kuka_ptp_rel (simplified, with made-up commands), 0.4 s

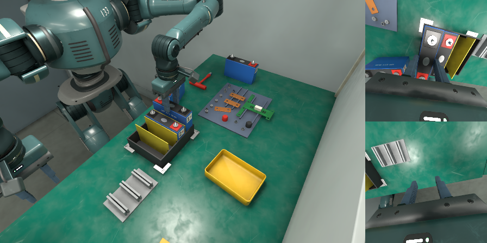R joints 101 75 -90 110 -84 99 -150, 401 -372 992, 0 0 -100, 8 -100 0, 46. L joints 97 26 -96 108 -85 85 -94, 399 54 937, 0 0 -100, 7 -100 0, 39. Torso joints 356. Base. Camera 791 -312 1425, -47 49 -73, 76 65 -4

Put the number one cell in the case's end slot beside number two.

L: PTP_REL {A1 -2.01, A2 -0.19, A3 -2.19, A4 0.00, A5 -2.67, A6 -2.37, A7 0.23}
L: GRIP(28.9)
